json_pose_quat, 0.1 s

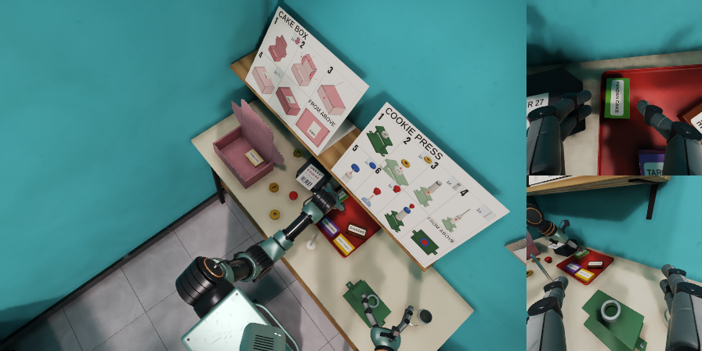R 470 -171 1033, 81 47 -34, 50 -87 0, 126, tips 0 -75 146, 12 74 147, -12 74 147. L 693 217 894, 59 4 -81, -14 -98 -15, 63, tips 0 41 145, 12 -40 147, -12 -39 147. Base. Camera 91 46 2238, 30 30 -91, 74 -68 2
{"right": {"position": [0.470, -0.171, 1.033], "rotation": [0.149, -0.792, -0.211, -0.553], "gripper": 0.126, "thumb": [0.000, -0.075, 0.146], "index": [0.012, 0.074, 0.147], "middle": [-0.012, 0.074, 0.147]}, "left": {"position": [0.693, 0.217, 0.894], "rotation": [0.051, -0.947, 0.092, -0.304], "gripper": 0.063, "thumb": [0.000, 0.041, 0.145], "index": [0.012, -0.040, 0.147], "middle": [-0.012, -0.039, 0.147]}, "base": [0.000, 0.000, 0.000]}

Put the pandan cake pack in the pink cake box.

{"right": {"position": [0.471, -0.171, 1.033]}, "left": {"position": [0.693, 0.219, 0.893], "gripper": 0.064, "middle": [-0.012, -0.040, 0.147]}}
